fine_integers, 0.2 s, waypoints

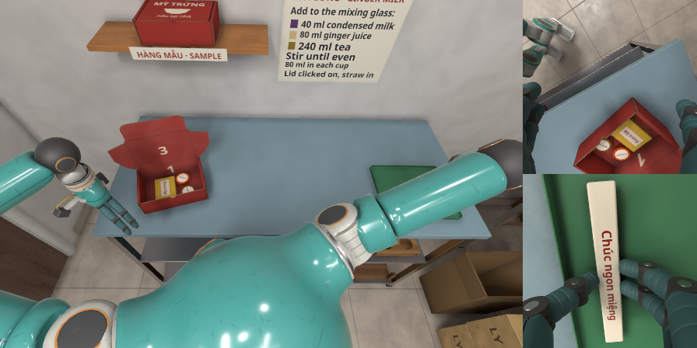R 117 -727 21, 1 -1 -100, 92 -40 1, 17, tips 0 -18 145, 12 16 147, -12 17 147. L 394 231 205, -1 0 -100, 84 54 -1, 126, tips 0 75 146, 12 -74 146, -12 -74 147. Base. Camera -65 12 833, 54 -26 -80, -41 -91 2
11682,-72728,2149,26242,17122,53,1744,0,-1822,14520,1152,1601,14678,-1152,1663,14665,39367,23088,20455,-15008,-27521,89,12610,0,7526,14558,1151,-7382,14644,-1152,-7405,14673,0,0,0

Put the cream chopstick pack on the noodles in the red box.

11751,-72597,5413,26309,17009,52,258,0,-990,14254,1152,796,14469,-1151,1135,14482,39368,23090,20456,-15008,-27522,89,12610,0,7516,14563,1152,-7391,14636,-1151,-7365,14618,3,-70,-1
